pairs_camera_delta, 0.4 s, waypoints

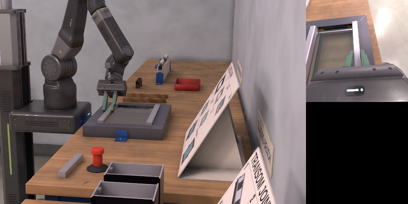R -171 27 1780, -10 85 -52, -99 -4 12, 21. Base. Camera 495, 1 -97 -23

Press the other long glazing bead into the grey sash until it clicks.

position x=+0 y=+0 z=-1 rotation rx=+0.1 ry=+0.1 rz=+0.0 grip=+15 | base forward=+0 left=+0 turn_left=+0.0
